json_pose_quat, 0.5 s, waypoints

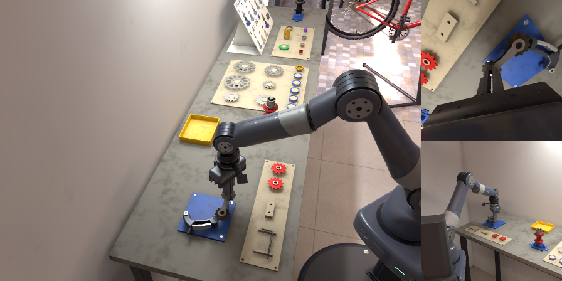R 477 -344 77, 0 0 -100, 97 23 0, 7. Base. Camera 838 255 929, -34 -66 -67, -87 49 -4
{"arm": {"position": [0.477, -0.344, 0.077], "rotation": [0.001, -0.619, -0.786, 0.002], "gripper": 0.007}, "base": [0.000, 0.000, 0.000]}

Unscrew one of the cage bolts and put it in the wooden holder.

{"arm": {"position": [0.478, -0.343, 0.077], "rotation": [0.006, -0.071, -0.997, 0.003], "gripper": 0.000}}
